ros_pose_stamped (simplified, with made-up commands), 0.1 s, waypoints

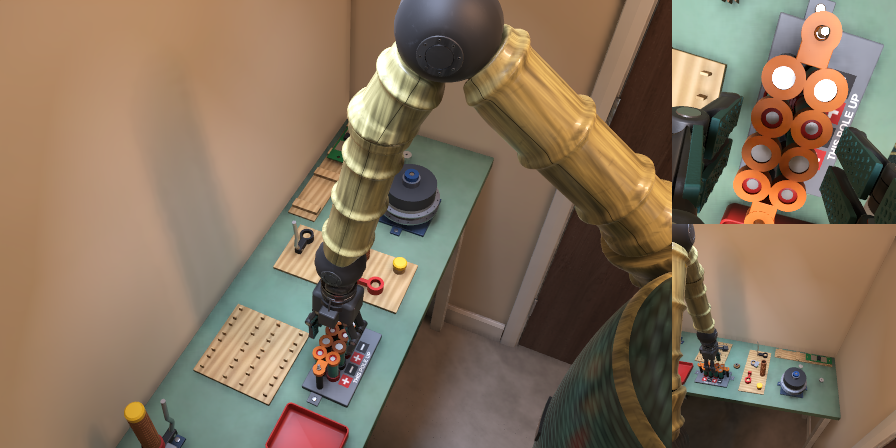R 583 -119 105, 4 1 -100, -100 -2 -4, 66. Base. Camera 280 463 1195, 30 -58 -76, -89 -45 0
pose: {position: {x: 0.5831, y: -0.1192, z: 0.1048}, orientation: {x: -0.716, y: 0.698, z: -0.011, w: 0.018}}
gripper: {position: 0.0664}
base: {forward: 0.0000, left: 0.0000, turn_left: 0.000}

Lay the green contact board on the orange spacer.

pose: {position: {x: 0.5943, y: -0.1466, z: 0.1511}, orientation: {x: -0.717, y: 0.697, z: -0.012, w: 0.015}}
base: {forward: -0.0002, left: 0.0000, turn_left: 0.000}
